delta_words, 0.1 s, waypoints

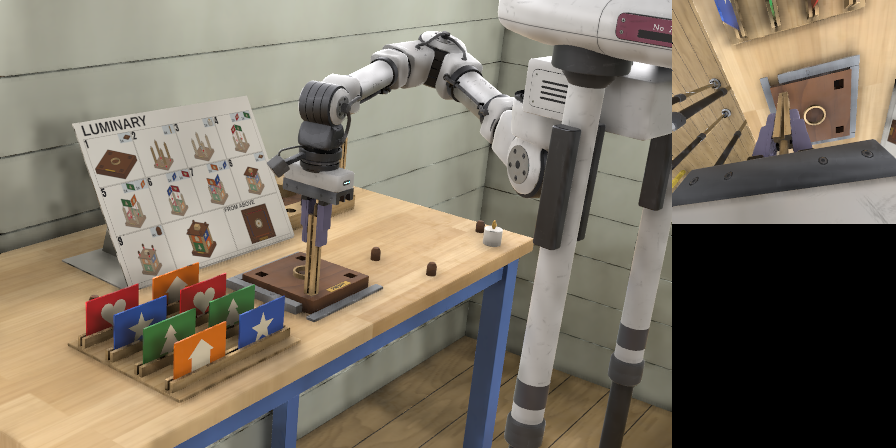R 3 540 1464, 0 100 0, -79 0 61, 18. Base. Camera 1509, 2 33 94, 100 -7 0

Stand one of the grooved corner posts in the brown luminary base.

R down 1 tipaway 0 open 18 B500500500
